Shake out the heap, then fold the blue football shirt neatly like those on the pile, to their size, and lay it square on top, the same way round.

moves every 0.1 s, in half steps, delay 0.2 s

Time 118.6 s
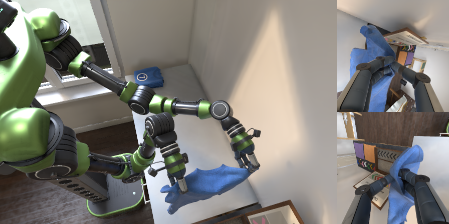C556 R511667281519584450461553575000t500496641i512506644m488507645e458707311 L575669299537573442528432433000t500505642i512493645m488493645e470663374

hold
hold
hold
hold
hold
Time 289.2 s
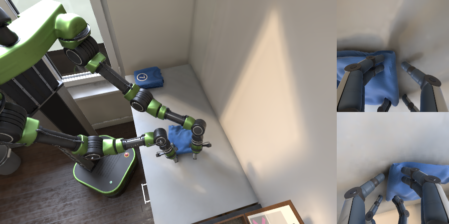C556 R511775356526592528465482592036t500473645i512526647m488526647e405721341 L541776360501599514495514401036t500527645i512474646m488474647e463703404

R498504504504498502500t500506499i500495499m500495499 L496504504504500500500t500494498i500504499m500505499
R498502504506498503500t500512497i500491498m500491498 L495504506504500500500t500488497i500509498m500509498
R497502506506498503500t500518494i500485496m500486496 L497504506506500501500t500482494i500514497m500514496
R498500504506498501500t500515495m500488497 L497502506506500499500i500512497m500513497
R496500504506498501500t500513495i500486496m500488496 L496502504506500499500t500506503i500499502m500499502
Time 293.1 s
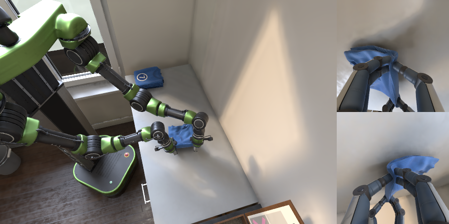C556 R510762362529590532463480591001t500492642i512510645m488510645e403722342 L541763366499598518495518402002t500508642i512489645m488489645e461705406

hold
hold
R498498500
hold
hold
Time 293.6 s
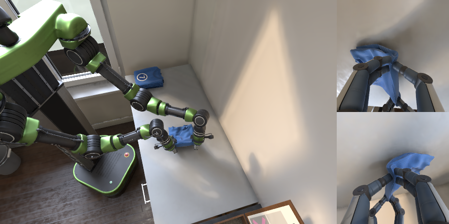C556 R510759363531590530463482591001t500492642i512509645m488510645e403722342 L541759366498599517495517402002t500508642i512489645m488489645e462705406

hold
L496498500
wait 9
R500476500498498498500 L500474504498498500500
R502452502496496496500 L501450510496494500500
R504434504494494495500 L503434514494492497500
R504430504494494495500 L501430514494490497500
R506428503494494495500 L501430514496490498500
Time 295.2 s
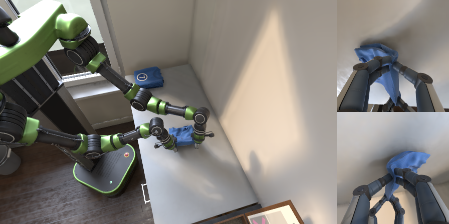C556 R510753363532590529461484591001t500492642i512509645m488510645e404722343 L541753368499599515498515401002t500508642i512489645m488489645e462706407

R504430502494494495500 L503430514496490500500
R504430502494492495500 L503430514496490500500
R504430502494492495500 L503428514494490499500
R506428503494494495500 L501428512494490499500
R504430502494494495500 L501430512494490499500
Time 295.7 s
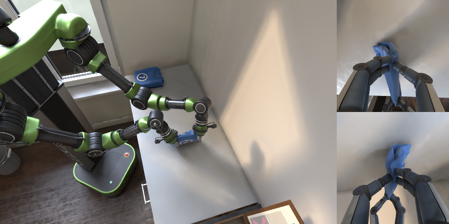C556 R512738364534590527456489589001t500492642i512509645m488510645e407719345 L542738371499599511505511401002t500508642i512489645m488489645e463705409

R506434501494494495500 L503434510496490498500
R508440497494492495500 L505440508496490498500
R515448491496490496500 L510448505496488498500
R519458484496486496500 L512458499498484498500
R522468478496482498500 L516468495500482496500
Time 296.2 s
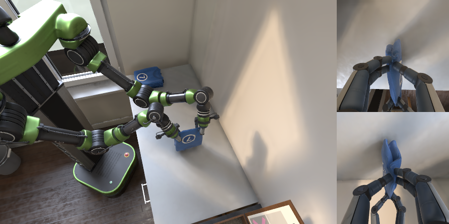C556 R514724364535590525451494587001t500492642i512509645m488510645e412715346 L544724373499600507513507401002t500508642i512489645m488489645e466702410

R525474472496480498500 L517474491500480496500
R527476470496480498500 L519476492500478496500
R529478470498482498500 L517478489500478496500
R529478470496482498500 L517478491501480494500
R529478470496482498500 L517478489501480494500
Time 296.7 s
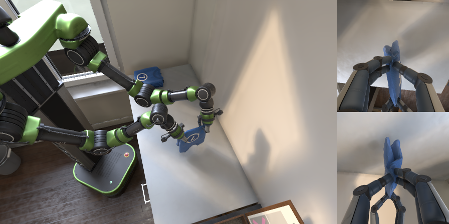C556 R520719358532590528439497580001t500492642i512509645m488510645e417711343 L548719372500600507528507404001t500507642i512489645m488489645e468699409

R529478470496480498500 L517478489503480494500
R529478470496480498500 L517478489503480494500
R529478468498480498500 L515478489501480494500
R529478470498482498500 L515478489500480496500
R531478471496482498500 L515478489500478496500
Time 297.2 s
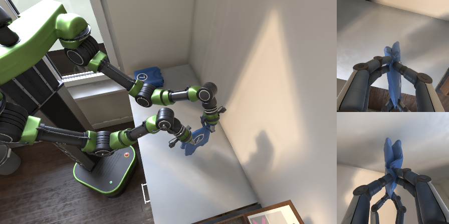C556 R527715352529591530428500570000t500492642i512509645m488510645e423706339 L552715370503600508542506410001t500507641i512489645m488489645e469696407

R530478473496482498500 L515478489500478496500t500487494i500512495
R530478473496480498500 L515478489501480494500
R531478471496480498500 L515478489501480494500m500513495
R531478471496482498500 L515478489501480494500
R530478473496482498500 L515478489500480496500
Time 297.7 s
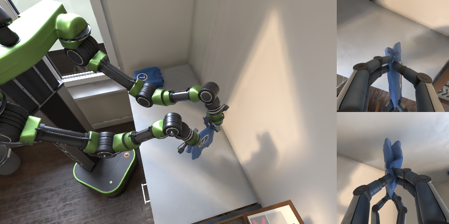C556 R535711346525592531419503559000t500492642i512509645m488510645e429699335 L557710368505599509556505417001t500507642i512489645m488489645e471692404

R530478473498482498500 L513476487500480496500i500513495
R530476475498480498500 L513478487502480496500
R530478473496480498500 L513478487503478494500t500486494
R530478473496482498500 L515478487501478494500t500486493
R532478475496482498500 L513478487501480494500
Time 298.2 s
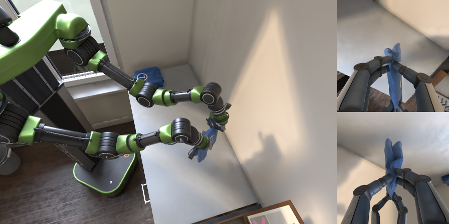C556 R542706341522592532411505546000t500492642i512509645m488510645e435690331 L560706365506599511568504427001t500507642i512489645m488489645e472688401

R530478477496482498500 L513480487500482496500t500486493i500513494m500514494
R519484484 L507484491500486496500
R507490491 L502490496
hold
hold
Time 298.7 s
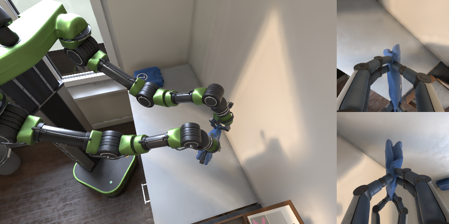C556 R548703337519593532407506536000t500492642i512509645m488510645e439682328 L563703363507599512577502436000t500507642i512489645m488489645e473685399

hold
hold
hold
hold
hold
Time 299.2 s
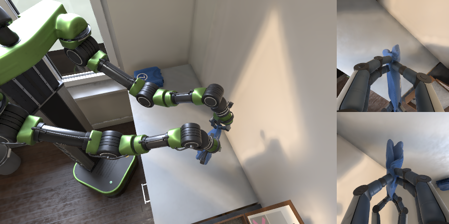C556 R548703336519593532407506536000t500492642i512509645m488510645e439682328 L563703363508599512577502436000t500507642i512489645m488489645e473685399

hold
hold
hold
hold
hold
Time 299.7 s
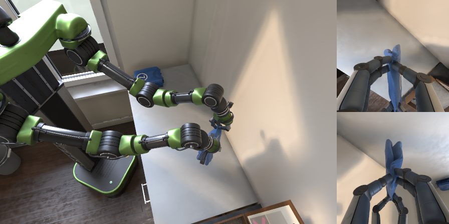C556 R548703336519593532407506536000t500492642i512509645m488510645e439682328 L563703363508599512577502436000t500507642i512489645m488489645e473685399

hold
hold
hold
hold
hold
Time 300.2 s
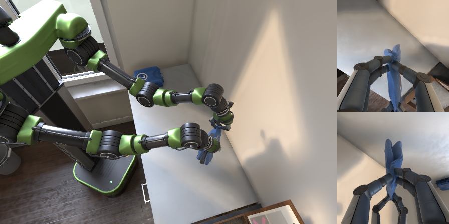C556 R548703336519593532407506536000t500492642i512509645m488510645e439682328 L563703363508599512577502436000t500507642i512489645m488489645e473685399

B500500502
B498501509
B495502520
B493503531
B491504541
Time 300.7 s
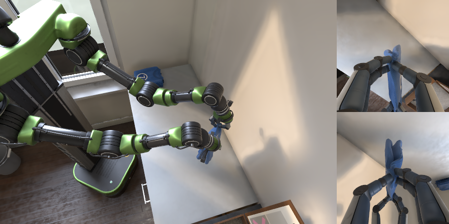C556 R549703340518593533406506535000t500492642i512509645m488510645e439682329 L564703367507599512578502438000t500507642i512489645m488489645e473685400

B488505551
B486505559
B485505566
B484506571
B483506575
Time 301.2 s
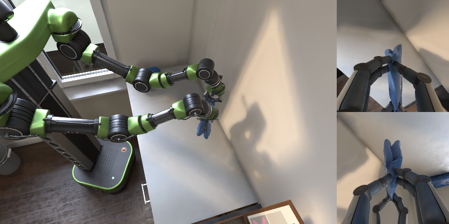C556 R549703387511593536401506514000t500493641i512509645m488509645e445682354 L558703417505599513590502456000t500506642i512489645m488489645e462685431

B483506577
B483506578
B483507577
B483507574
Rt500513494 B484506569
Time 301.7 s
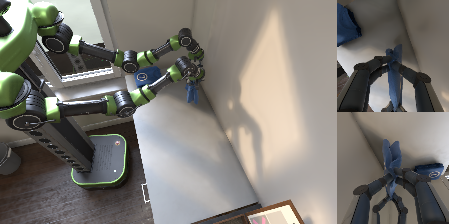C556 R533703449500593537401506485000t500493641i512509645m488509645e443682387 L533703480501599514599502483000t500506642i512489645m488489645e438685466

B485505563
B487505556
B490504547
Ri500487494m500487494 Li500514494 B492503537
L500500496500500502500 B494502527
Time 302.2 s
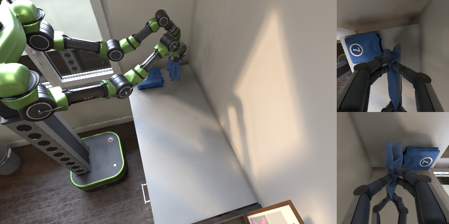C556 R508703493492593536407507463000t500493642i512509645m488509645e436682412 L502702523498599514600501506000t500506642i512489645m488489645e412685487

L500498496 B496502516
Lt500486493
hold
hold
hold
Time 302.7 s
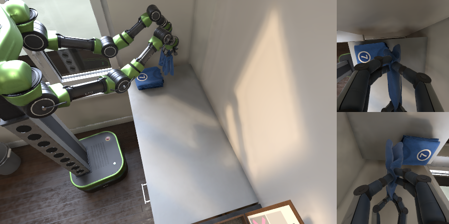C556 R501703503490593536410506458000t500493642i512509645m488509645e433682418 L493703532496599513599502512000t500506642i512490645m488489645e405684492

hold
hold
hold
hold
hold
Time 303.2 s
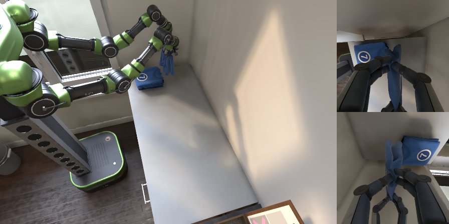C556 R501703503490593536410506458000t500493642i512509645m488509645e433682418 L493703532496599513599502512000t500506642i512490645m488489645e405684492

hold
hold
hold
hold
hold
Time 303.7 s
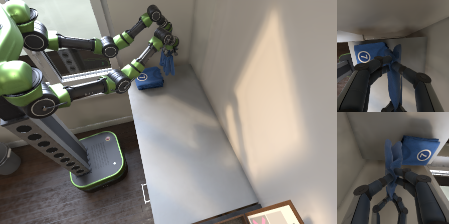C556 R502703503490593536410506458000t500493642i512509645m488509645e433682418 L493703532496599513599502511000t500506642i512490645m488489645e405684492

hold
hold
hold
R505506506503500494500 L505506506505498494500
R513514517507498489500 L513514517507498489500
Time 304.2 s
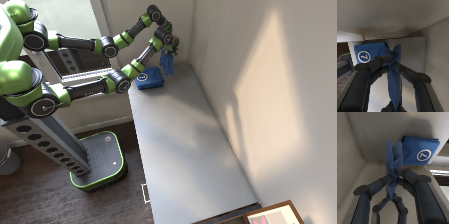C556 R502703503490593536410506458000t500493642i512509645m488509645e433682418 L493703532496599513599502511000t500506642i512490645m488489645e405684492

R518520526507498487500 L516520525509498487500
R520520528509498485500 L517522530509498485500
R518522526509498485500 L516524527511496485500
R516524521509498485500 L514526523511496485500
R513530515507498485500 L511528515509498487500
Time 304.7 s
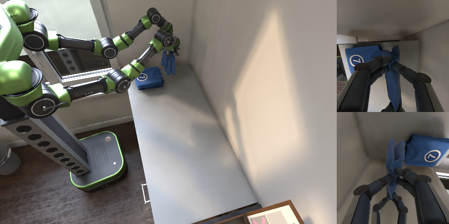C556 R506707508498591541411517457000t500493642i512509645m488509645e432682418 L497707538505598519599493513000t500506642i512490645m488489645e403687492

R509532509505498486500 L507532511507500489500
R506538503505500488500 L506536505505500488500
R502538500505500490500 L502540502503500490500
R500540498503500490500 L500540498503500490500
R500538496503500492500 L500538498503500490500
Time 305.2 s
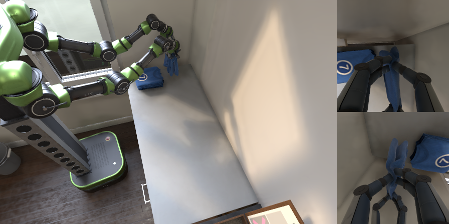C556 R508715511506590544414527457000t500493642i512509645m488509645e430686418 L499715540513596524598483513000t500506642i512490645m488489645e400693491

R500526496503500494500 L500526498
hold
L498502498
hold
hold
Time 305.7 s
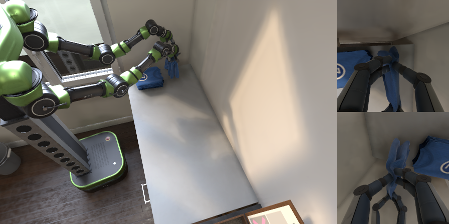C556 R509720511509589545415530457000t500493642i512509645m488509645e429689417 L500720541517595525597479513000t500506642i512490645m488489645e398697490

hold
hold
hold
R498496496
hold
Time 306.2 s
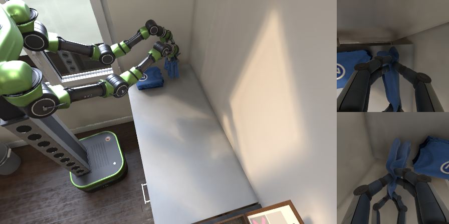C556 R509720511509589545415530457000t500493642i512509645m488509645e428689417 L500720541517595525597479513000t500506642i512490645m488489645e397697490

hold
R487502491500500498500 L487504493500500498500
R473510488500500496500 L475510490
R463516485 L465516487502500496500
R461516487502500496500 L463516487502500496500
R461516487502500496500 L461518487502500496500
R461518485 L461518487
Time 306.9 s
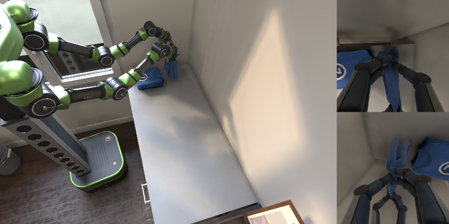C556 R505722510511588545415532458000t500493642i512509645m488509645e425696414 L496722539519595525597477513000t500506642i512490645m488489645e393703489

R459516484500502496500 L459516486500500496500
R457514484498502496500 L457514486
R455512484499502494500 L453512486502498496500
R453512484 L453512486502498496500
R453514484498500496500 L453512484
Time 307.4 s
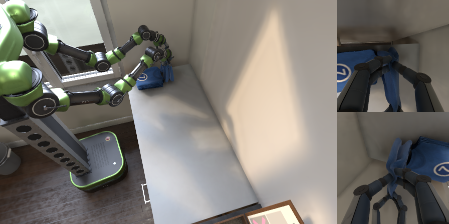C556 R496726507514588546416535458000t500493642i512509645m488509645e417706411 L488726537522594526596475513000t500506642i512490645m488489645e385712486

R455514484496500496500 L455514484500500496500
R457516486499500494500 L457516486500500496500
R459516486 L459518486502500496500
R461520487501500494500 L461518487502500496500
R463520487 L463520487503500494500
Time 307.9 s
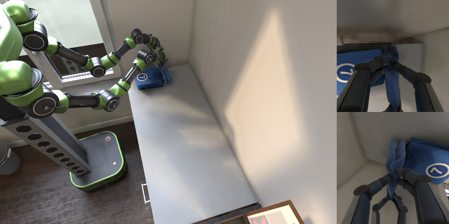C556 R487729504517588544417538458000t500493642i512509645m488509645e410713407 L478729534524593527595471513000t500506642i512490645m488489645e376720482

R463520487503500494500 L463520487503500494500
R465522487503500494500 L463522487503500494500
R465522487503500494500 L465522487503500494500
R467520487503500494500 L467520489
R475514490 L477512492500500496500
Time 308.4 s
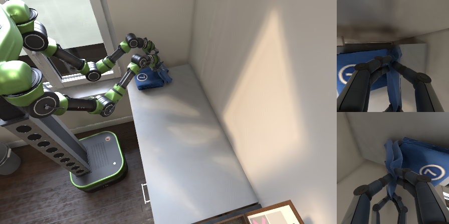C556 R479734502521587545419541459000t500493642i512509645m488509645e404720402 L470734531528592529594467512000t500506642i512490645m488489645e367726478

L486506495
hold
hold
hold
hold
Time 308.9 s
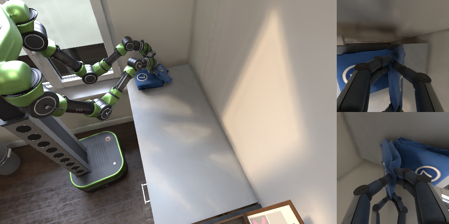C556 R475737501523586546420543459000t500493642i512509645m488509645e401722400 L467737530530591529593465512000t500506642i512490645m488489645e363728477

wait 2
R486506495500500498500 L486506495502500498500
R475516490501500494500 L475516492503500494500
R467524487503500492500 L465524489503500492500
R463524487503500492500 L463524489503500492500
R463524487503500492500 L463524487503500492500
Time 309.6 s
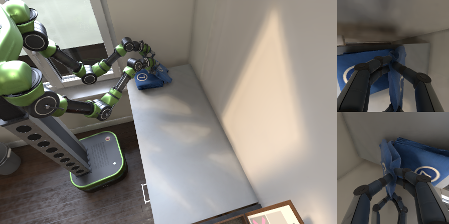C556 R473739500524585546420545459000t500493642i512509645m488509645e398724398 L464739530532590530592464512000t500506642i512490645m488489645e359730475

R465524489503500492500 L465524487503500492500
R465526489503500492500 L465524489503500492500
R465524489503500492500 L465524489503500492500
R465522487503500490500 L465522489503500492500
R465522487503500490500 L465522487503500490500
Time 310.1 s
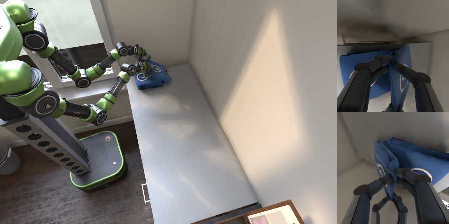C556 R466744498529583548423549460000t500493642i512509645m488509645e393728393 L458744528536588531590459511000t500506642i512490645m488489645e350734471

R467520487503500490500 L465520489503500490500
R467520487503500490500 L467520489503500490500
R467522489503500490500 L467520489503500490500
R467522489503500490500 L467522489505500490500
R467520487503500490500 L467520489503500490500
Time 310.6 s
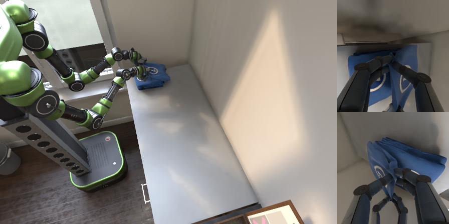C556 R459749496535580549427556461000t500493642i512509645m488509645e386732386 L450749526543584533587452510000t500506642i512490645m488490645e337736465

R469518487503500490500 L469520489503500490500
R471516487503500490500 L471516489503500490500
R473514492505498492500 L473514490503500492500
R473514492503500492500 L473512492503500492500
R475512490503500492500 L475512492503500492500
